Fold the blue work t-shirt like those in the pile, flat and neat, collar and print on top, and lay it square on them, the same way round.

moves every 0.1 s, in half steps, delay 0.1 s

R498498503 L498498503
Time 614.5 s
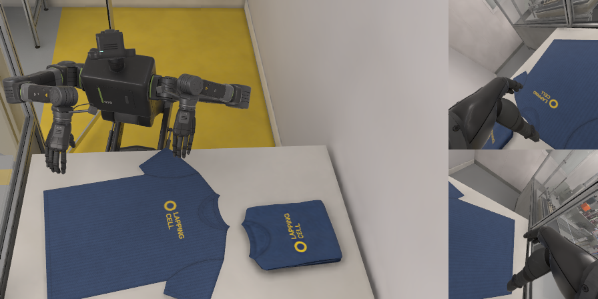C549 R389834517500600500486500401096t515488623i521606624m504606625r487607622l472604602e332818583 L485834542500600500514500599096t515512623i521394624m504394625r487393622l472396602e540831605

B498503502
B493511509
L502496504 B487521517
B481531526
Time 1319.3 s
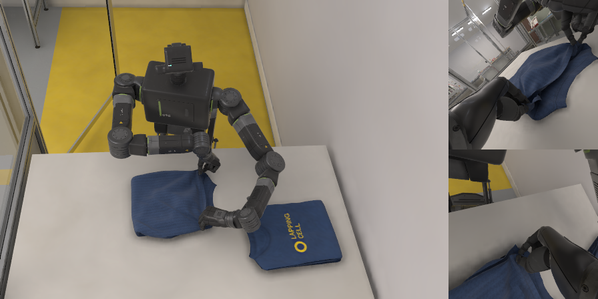C549 R508905564472594479575535557000t517539624i518555625m507546563r490543555l478542550e429851553 L514905502468594513587534466000t513457624i522449626m502451626r487453621l473451609e576877555

L500498503
hold
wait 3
R499500502 L500500500i497521490
R499502502t499509497i500490496m500499502r500499502l500499501 L502502501498500499500t505476488i498515493m503507495r500497501l499497500
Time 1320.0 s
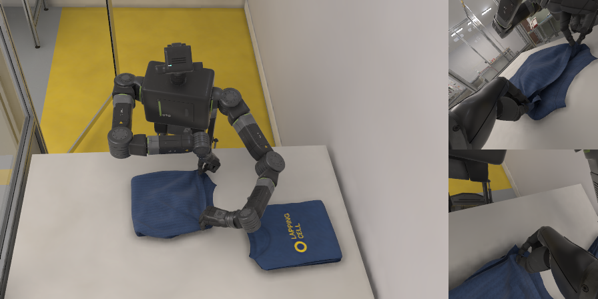C549 R508905564472594479575535557000t517539624i518555625m507546563r490543555l478542550e429851553 L515905502468594513587535465000t513457624i522449626m502451626r487453621l473451609e576877555

R500504503t498498499i498501499m500499505r500498506l501498503 L502502501t503495496i499500498m502495498r500492500l497489501
R499504504t498489500i498511500m499498509r500497507l501498505 L502502501t502513500i499487500m501487499r500482501l499484501
R499502504t499487501i499513501m500499505r500499507l501498507 Lt501518501i499484500m501484499r500486500l501483500
Rt499489501i499511501m500500502 Lt501519502i499485500m501485500r501492500l502490499
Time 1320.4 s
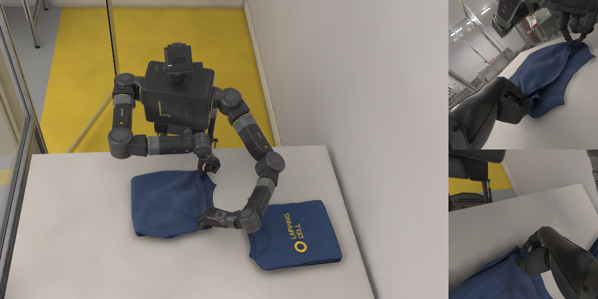C549 R509906564472594479575535557004t515533623i516560625m506544570r490540562l479540555e429851553 L515906502468594512587534465006t515462623i521441625m503442625r487440622l471438610e576877555

Rt500495500i499504500m500500502r500500502l500499504 Lt500508501i499493500m501493500r500495500l501495499
R499498502t500499500r500500502l500500502 Li500499499m500499500r500496500
Lt500499500i500502500
R500494503501502498500m500500502 L500494503498498499500
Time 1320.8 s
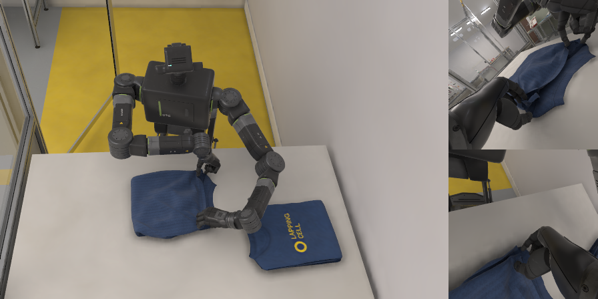C549 R509906564472594479575535557014t515526624i515567625m506543572r490540566l479539560e429851553 L515906502468594513587534465028t515475625i521432625m504432625r487433622l472430609e576877555

R511466505504506495500 L513476502500492497500
R521438508503512492500e508468503 L529456501499486494500
R515434506503516492500e499452504 L532450501497484493500
R502446501504516491500e482450504 L528458503497486493500
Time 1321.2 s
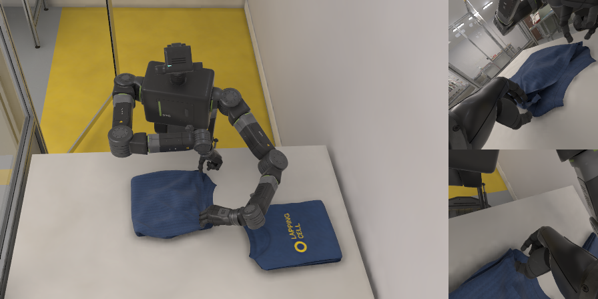C549 R512899565475595482579531553014t515526624i515568625m507543574r490540566l479539560e429849553 L519901502470595510590532470026t515474624i521433625m504432625r487432622l472430609e578876556

R489458495504516491500e470464503 L522466504497488493500
R483462490504516491500e468466504 L521468505499488492500
R478462489503516492500e464464506 L521468508499486492500
R472464487503516492500e458470507 L523468509499486492500
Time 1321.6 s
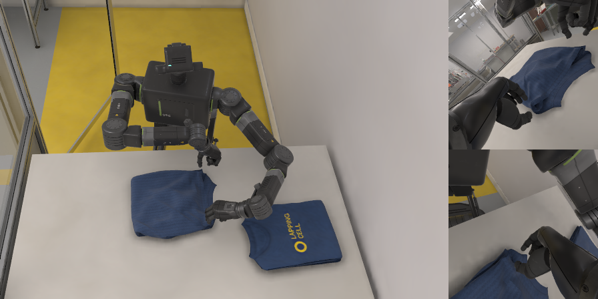C549 R510891564479597488586524545014t515526624i515568625m507543574r490540566l479539560e424840554 L524894502474596506594526478026t515474624i521433625m504432625r487432622l472430609e584872559

R466464483503516492500 L522466511497486493500
R461466479506516492500 L519466514497488493500
R456470478505514494500 L517470515499488492500
R458474479503512492500 L515472513499490494500
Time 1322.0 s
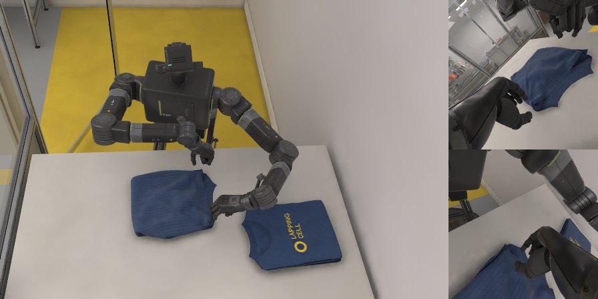C549 R504884560483598493592518535014t515526624i515568625m507543574r490540566l479539560e415836556 L529888504479598503597521487026t515474624i521433625m504432625r487432622l472430609e589869563

R460480481502510494500 L513476512499492494500
R465484484502510497500 L511480513501494496500
R472486487501508498500 L507484510500494497500
R479490492501504498500 L504488508500496497500
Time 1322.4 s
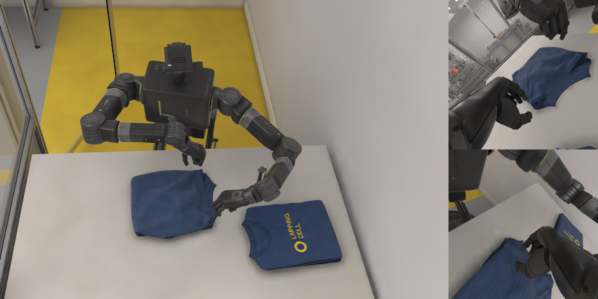C549 R496880556486599496595515529014t515526624i515568625m507543574r490540566l479539560e405837557 L532884506482598502598518492026t515474624i521433625m504432625r487432622l472430609e592866566

R486494495501502498500
hold
hold
hold
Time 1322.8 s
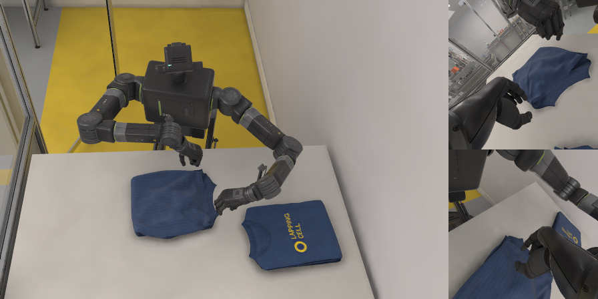C549 R494880555487599496595514528014t515526624i515568625m507543574r490540566l479539560e402837557 L532883506483599501598517493026t515474624i521433625m504432625r487432622l472430609e593866566

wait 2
R496498502 L494496501 B500501502
R490498503500502500500 L488498499 B500501504
R487498501e489492505 L484498498500502500500 B500502506
R483498500500504500500e484494505 L477498498500504500500 B500502507
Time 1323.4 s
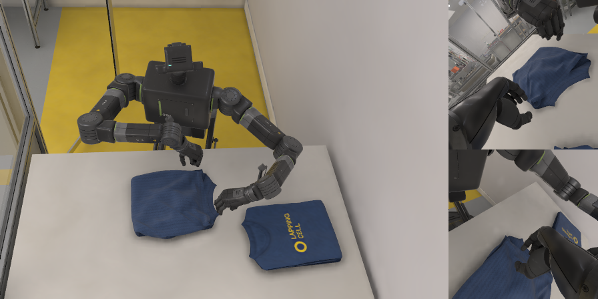C549 R494880555487599496595514528014t515526624i515568625m507543574r490540566l479539560e402837557 L533883506483599501598517494026t515474624i521433625m504432625r487432622l472430609e593866566

R480496500 L474496496500504500500 B500503509
R478496504500504500500 L469496495500504500500 B500503511
R474498501500506500500 L465496494498506499500 B500504512
R472498502498506499500 L460498493498506499500 B500504514
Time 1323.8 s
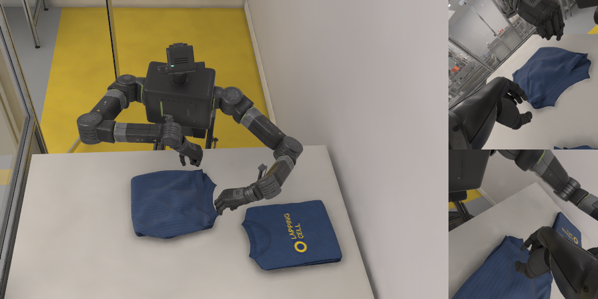C549 R494879555487599496595514528014t515526624i515568625m507543574r490540566l479539560e402836556 L533883506483599501598517494026t515474624i521433625m504432625r487432622l472430609e593866566

R467498501500506500500 L456498493499506502500e476496475 B500505516
R464498501500508500500 L453498490499506502500 B501505517
R463498500500508500500 L450498491500508500500 B501505518
R461498499500508500500 L447498488500508500500 B500506519
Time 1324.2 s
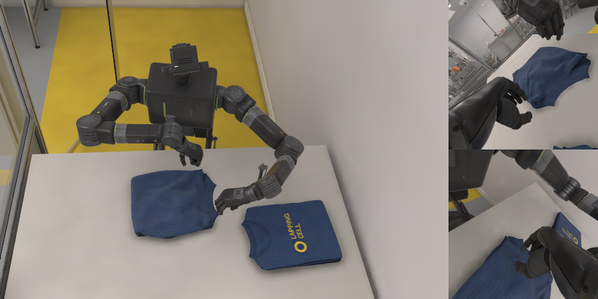C549 R495879555487599496595514528014t515526624i515568625m507543574r490540566l479539560e402837554 L533883506483599501598517494026t515474624i521433625m504432625r487432622l472430609e594866567

R458498499500508500500 L443496491500510500500 B500506520
R457498501500510500500e457494518 L441496489500510500500 B500506521
R453498500500510500500e453494520 L438498487500510500500 B500507522
R453498500500510500500e454502519 L436498486498510499500 B500507523
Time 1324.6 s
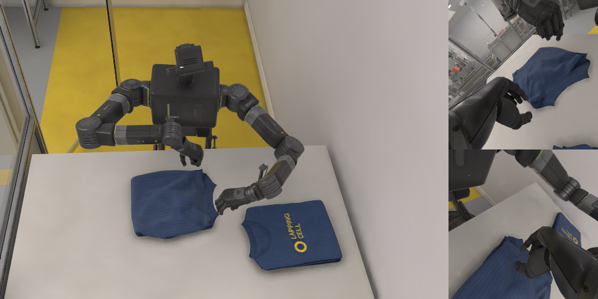C549 R495879555487599496595513528014t515526624i515568625m507543574r490540566l479539560e402837551 L533883506483599501598517494026t515474624i521433625m504432625r487432622l472430609e594866566

R453498500499510502500e454504519 L437498489498510499500 B500507524
R453498500499510502500 L435496487500510500500 B500507523
R451498499500510500500 L433496486499510502500 B500507523
R451498499500510500500 L433498486499510502500 B500507524
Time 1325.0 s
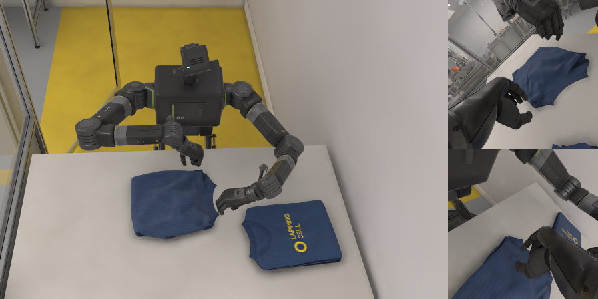C549 R495879555487599496595514528014t515526624i515568625m507543574r490540566l479539560e402837549 L533883507483599501598517494026t515474624i521433625m504432625r487432622l472430609e594865567

R451498499500510500500 L433498486500510500500 B501507524
R453498500500510500500 L435498487500510500500e452488468 B501507523
R454498499500510500500 L436498486498510499500 B500507523
R456498500500510500500 L439498488498508499500 B500507523
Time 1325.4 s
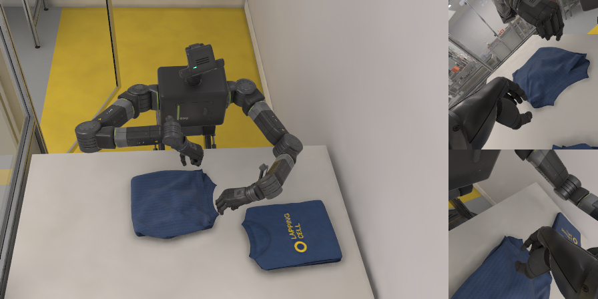C549 R495879555487599496595514528014t515526624i515568625m507543574r490540566l479539560e402839547 L533883506483599501598517494026t515474624i521433625m504432625r487432622l472430609e593864568

R457496501500510500500 L441496489500508500500 B500507522
R458498499502508501500 L444498489500508500500 B500507521
R460500501502508501500e460500525 L447498488499508502500 B500506520
R463498500499508502500e464500523 L448498490499508502500 B500505519
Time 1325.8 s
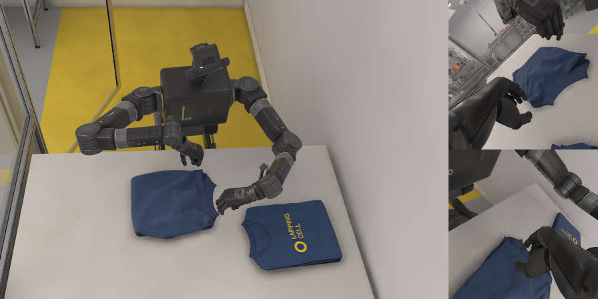C549 R495879555487599496595513529014t515526624i515568625m507543574r490540566l479539560e403840546 L534883507483599501598517495026t515474624i521433625m504432625r487432622l472430609e592862570

R466498500499508502500e465502521 L451498489500508500500 B500505517
R467498501500508500500 L454498492498508499500 B500505516
R470498501500506500500 L459496492498506499500 B501505515
R474498501500506500500 L465498494500506500500 B501504514
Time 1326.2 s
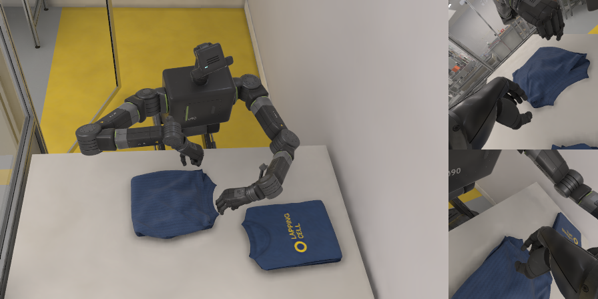C549 R495879555487599496595514528014t515526624i515568625m507543574r490540566l479539560e403840546 L534883507483599501598517494026t515474624i521433625m504432625r487432622l472430609e589861571

R478498499 L470498493 B500504512
R480498500500504500500 L474498496499504502500 B500503510
R485498504500504500500 L477496498497504500500 B500502508
R488498503 L482496497 B500502507
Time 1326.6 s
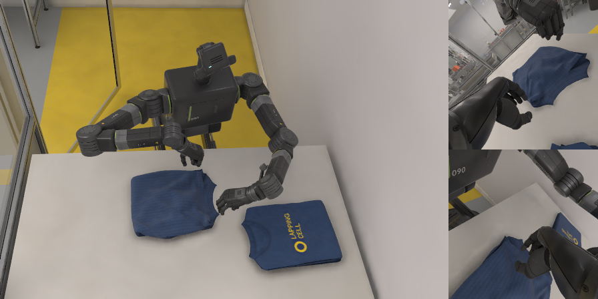C549 R495879555487599496595513529014t515526624i515568625m507543574r490540566l479539560e403842546 L534883507483599501598517495026t515474624i521433625m504432625r487432622l472430609e588860572

R492498501500502500500 L487498498500502500500 B500502505
R496498502 L493498500 B500501503
R499498502
hold
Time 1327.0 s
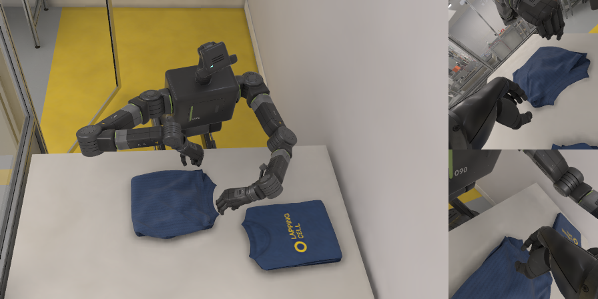C549 R495880555487599496595513529014t515526624i515568625m507543574r490540566l479539560e404842547 L534883506483599501598517495026t515474624i521433625m504432625r487432622l472430609e586859572

hold
hold
hold
R500498497t500498500i500502500 L506498509t500501500i500498500m500498500r500498500l500498500
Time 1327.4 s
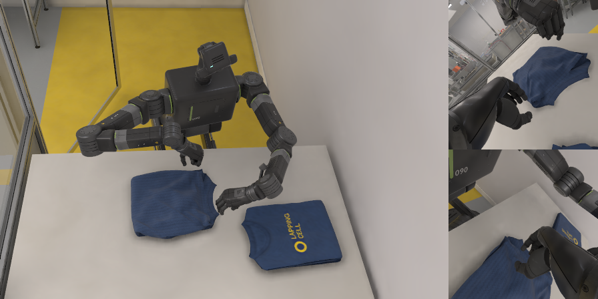C549 R495880555487599496595513529014t515526624i515568625m507543574r490540566l479539560e403843547 L534883506483599501598517495026t515474624i521433625m504432625r487432622l472430609e586859572

R498498489498502499500 L510496517500498500500
R498498482498504499500i500501500 L515496523498496499500
R498498476498504499500 L518494530500496497500t500501500
R497498470498504499500 L520494537500496497500
